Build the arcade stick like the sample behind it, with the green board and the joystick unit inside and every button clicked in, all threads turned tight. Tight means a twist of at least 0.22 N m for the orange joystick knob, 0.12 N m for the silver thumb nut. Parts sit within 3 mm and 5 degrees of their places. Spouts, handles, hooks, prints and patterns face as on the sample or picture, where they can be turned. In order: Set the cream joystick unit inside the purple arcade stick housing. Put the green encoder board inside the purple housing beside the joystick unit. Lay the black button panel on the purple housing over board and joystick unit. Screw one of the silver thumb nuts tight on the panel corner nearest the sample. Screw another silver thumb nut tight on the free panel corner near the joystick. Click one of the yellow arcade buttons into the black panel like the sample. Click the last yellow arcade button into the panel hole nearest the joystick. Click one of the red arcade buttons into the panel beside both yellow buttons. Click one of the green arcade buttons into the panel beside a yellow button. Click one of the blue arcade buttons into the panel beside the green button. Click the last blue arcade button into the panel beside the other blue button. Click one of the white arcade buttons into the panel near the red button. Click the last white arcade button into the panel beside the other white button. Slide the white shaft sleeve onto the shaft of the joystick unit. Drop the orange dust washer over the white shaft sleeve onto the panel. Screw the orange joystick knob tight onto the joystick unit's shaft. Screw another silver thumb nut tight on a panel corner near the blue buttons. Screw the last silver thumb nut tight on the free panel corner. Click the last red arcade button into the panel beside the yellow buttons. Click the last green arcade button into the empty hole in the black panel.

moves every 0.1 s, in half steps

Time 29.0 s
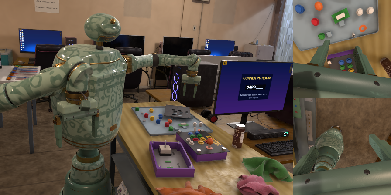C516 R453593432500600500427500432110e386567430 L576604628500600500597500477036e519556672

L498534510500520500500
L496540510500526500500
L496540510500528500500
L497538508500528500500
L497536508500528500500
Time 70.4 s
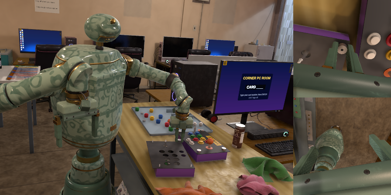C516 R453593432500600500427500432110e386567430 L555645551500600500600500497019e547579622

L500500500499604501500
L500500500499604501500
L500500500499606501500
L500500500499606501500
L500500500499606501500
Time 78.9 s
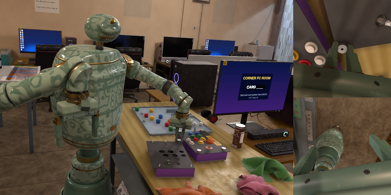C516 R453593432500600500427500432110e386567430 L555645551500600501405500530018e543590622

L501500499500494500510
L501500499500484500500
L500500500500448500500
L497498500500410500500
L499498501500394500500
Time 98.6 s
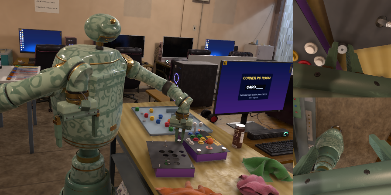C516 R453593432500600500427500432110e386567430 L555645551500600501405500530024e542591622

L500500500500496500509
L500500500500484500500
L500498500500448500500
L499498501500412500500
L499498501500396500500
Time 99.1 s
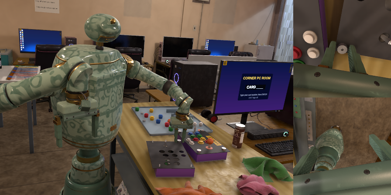C516 R453593432500600500427500432110e386567430 L555645551500600501402500482028e543589622

L500500500500394500500
L500500500500392500500
L499500501500392500500
L500498500500392500500
L500498500500392500500
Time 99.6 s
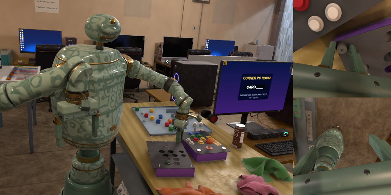C516 R453593432500600500427500432110e386567430 L555645551500600500466500406028e544586622

L500498500500392500500
L499500501500394500500
L499500501500394500500
L500498500500394500500
L499498499501392501500
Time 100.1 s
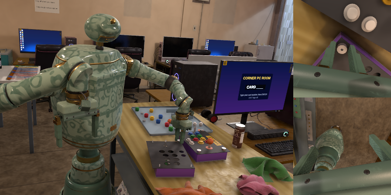C516 R453593432500600500427500432110e386567430 L555645551500600500563500422028e546582622

L500498500501392501500
L499500501500394500500
L499500501500394500500
L500498500500392500500
L500498500500392500500e503494497
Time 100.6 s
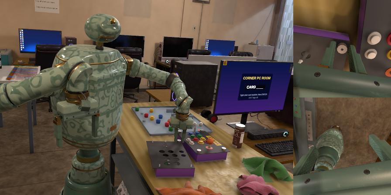C516 R453593432500600500427500432110e386567430 L555645551500600500599500514028e547579622

L500500500501394501500
L500500500501392501500
L499498501500392500500
L499498501500392500500
L499500501500392500500
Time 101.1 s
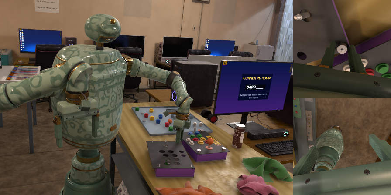C516 R453593432500600500427500432110e386567430 L555645551500600500538500593028e548576621

L500500500500394500500
L500498500500394500500
L500498500500392500500
L499500501500394500500
L499500501500402500473
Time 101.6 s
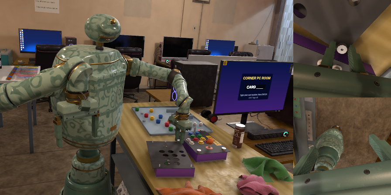C516 R453593432500600500427500432110e386567430 L555645551500600500441500581028e549572621

L500498500500444500500
L499498499500494500500
L499498499500548500500
L499498499500590500500
L499498499500606500500
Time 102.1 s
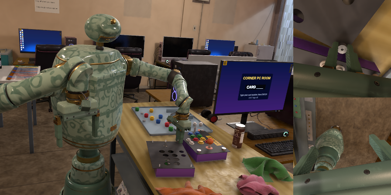C516 R453593432500600500427500432110e386567430 L555645551500600500468500595018e549573621

L499498499500608500500
L499498499500608500500
L500498500500608500500
L500498500500610500500
L500498500500486500500
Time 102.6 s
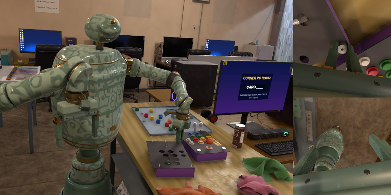C516 R453593432500600500427500432110e386567430 L555645551500600500554500584018e548576621

hold
hold
hold
hold
L497498500500524500500
L497498500500544500500
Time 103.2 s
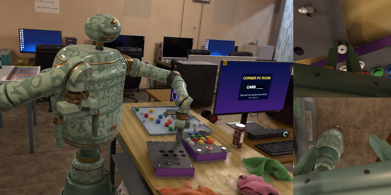C516 R453593432500600500427500432110e386567430 L555645551500600500539500592018e548575621

L497498500500534500500
hold
hold
L497498500500502500510
L497498500500502500500
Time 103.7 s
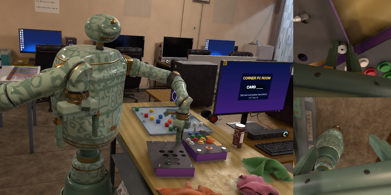C516 R453593432500600500427500432110e386567430 L555645551500600500551500586027e548576621

hold
hold
L501496501
L501476501500498500500
L500452503500494500500
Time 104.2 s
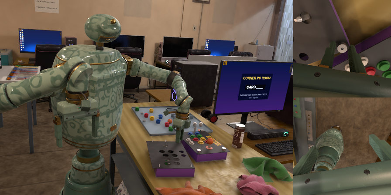C516 R453593432500600500427500432110e386567430 L555643551500600500551500586028e548574621

L500426506500490500500
L501410516500486500500
L499428551500484500500
L498458588500484500500
L501480608501482501500
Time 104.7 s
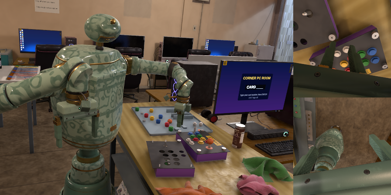C516 R453594432500600500427500432110e386567430 L555625562501600500540500592028e547563633

L499494612501482501500
L496500612501482501500
L496502612501480501500
L496504612500480500500
L493506612500480500500
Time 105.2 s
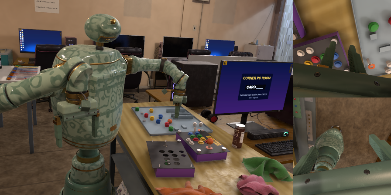C516 R453593432500600500427500432110e386567430 L554624589500600500525500597028e531561660

L491504612501480501500
L489504610503478500500
L488504609503478500500
L488502609501480501500
L483502610500480500500
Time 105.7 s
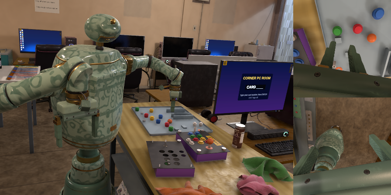C516 R453593432500600500427500432110e386567430 L551625623500600500503500600028e507558679

L479504608500478500500
L478504607501478501500e412492529
L477502606501480501500e413498522
L475502604501480499500
L472504604501480499500
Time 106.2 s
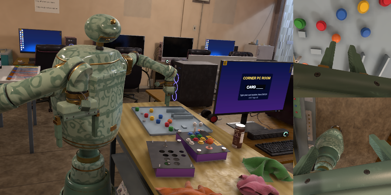C516 R453593432500600500427500432110e386567430 L544626652500600500483500599028e482556686

L469502604501480501500
L468502605501480501500e435500501
L467504604500482500500e441506499
L465504603500482500500e448504497
L462504602503482500500e458504496
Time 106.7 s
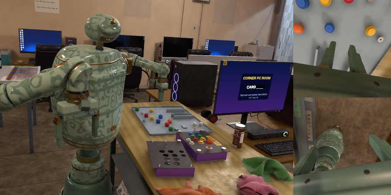C516 R453593432500600500427500432110e386567430 L534627682500600500465500594028e464556686

L462510600503482500500e462508495
L464520598500484500500e477514497
L465532594500486500500e483520497
L470554576503488500500e496530498
L479568553503492500500e501536499
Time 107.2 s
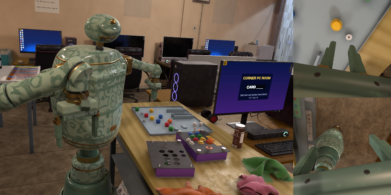C516 R453593432500600500427500432110e386567430 L525633705500600500453500588028e458561685

L491560528
L498544510
L501522501
hold
hold
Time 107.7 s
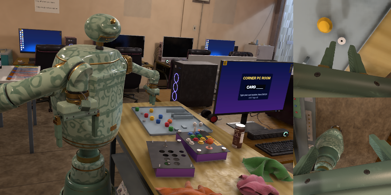C516 R453593432500600500427500432110e386567430 L523645711499600500451499587028e460565685

hold
hold
L500514500
L499530499
L501536499
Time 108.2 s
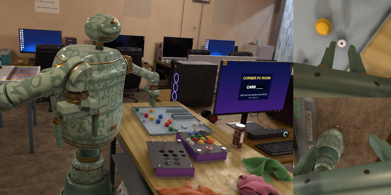C516 R453593432500600500427500432110e386567430 L522650711499600500451499587028e461567685

L501534499e509520497
L500530500e506522497
L499522501
L500512500
L499504499500498500500
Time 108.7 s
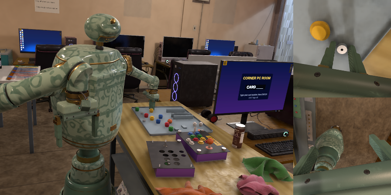C516 R453593432500600500427500432110e386567430 L523656711500600500451499587028e463571685

hold
L500498500500500500472
hold
hold
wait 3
L500474500
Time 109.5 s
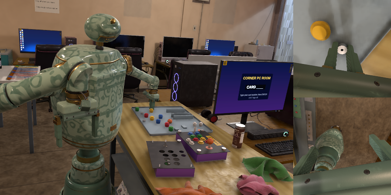C516 R453593432500600500427500432110e386567430 L523656711499600500450499587019e463571685

L499446499
L502422493e482464501
L512406483e487462501
L528414460
L544428436499502501500
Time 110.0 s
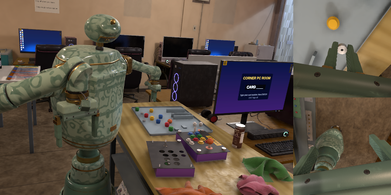C516 R453593432500600500427500432110e386567430 L526635706500600501450499587019e460561686

L554450421499504501500
L560470412500506500500e544486505
L561484408500506500500e551496504
L560490407499506499500e558496503
L556496405497508500500e561498500
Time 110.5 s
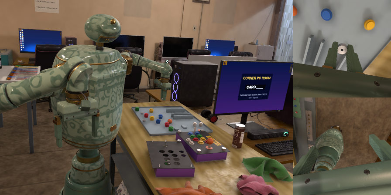C516 R453593432500600500427500432110e386567430 L542627682500600501455499589019e472556687

L552498404499508501500e571502496
L549500401500506500500e568504493
L545498399499506499500
L538500398499508499500
L532498395500508500500
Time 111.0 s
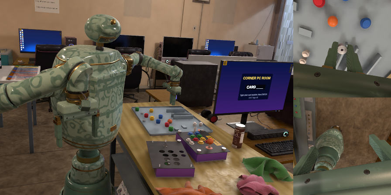C516 R453593432500600500427500432110e386567430 L556627655500600501461499592019e492557684

L525498393500508500500
L518500391499508499500
L508500390499508499500
L498498391499508501500
L488498392499508501500
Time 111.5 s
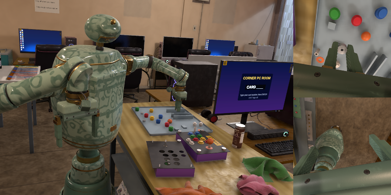C516 R453593432500600500427500432110e386567430 L560627624500600501468499595019e512560676

L480498392500508500500e563506459
L471498395499508499500e562502452
L464498396499508499500
L456500399499508501500
L450498401499508501500
